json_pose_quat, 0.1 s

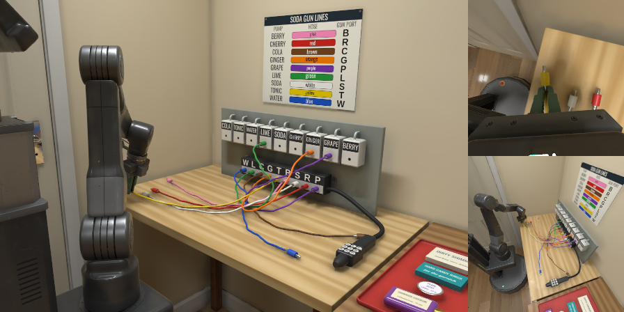R 321 335 43, -10 29 -95, 94 34 0, 8. Base. Camera -368 -861 501, 70 68 -24, 70 -72 1
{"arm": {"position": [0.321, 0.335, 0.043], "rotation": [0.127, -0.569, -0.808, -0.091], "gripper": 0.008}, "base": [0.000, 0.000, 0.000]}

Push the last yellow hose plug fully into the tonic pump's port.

{"arm": {"position": [0.344, 0.326, 0.064], "rotation": [0.120, -0.627, -0.763, -0.099], "gripper": 0.000}}
